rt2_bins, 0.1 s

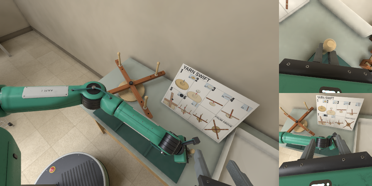R 637 -229 492, 54 54 -64, 71 -70 0, 56. L 776 -200 82, 55 -35 -76, -54 -84 0, 14. Base. Camera 477 -186 779, 29 50 -82, 89 -45 4

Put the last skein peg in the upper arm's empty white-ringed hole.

0 128 128 128 128 128 128 126 128 128 137 128 128 128 255 128 128 128
